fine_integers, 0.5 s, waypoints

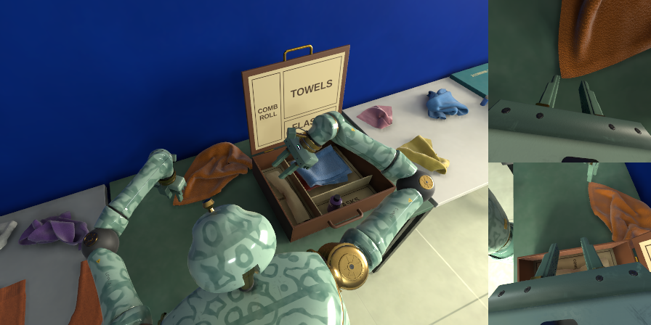R 473 -249 221, 11 67 -74, 99 0 14, 40. L 637 101 54, 4 0 -100, -67 -74 -3, 36. Base. Camera -30 48 924, 62 -22 -75, -38 -92 -5
47328,-24906,22061,-17915,-18856,-8339,4022,63674,10117,5418,-29211,11191,-641,3624,0,0,0

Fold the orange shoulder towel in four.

47314,-24887,22067,-17931,-18851,-8317,4022,63583,10362,5930,-28946,11929,-545,3599,13,0,0
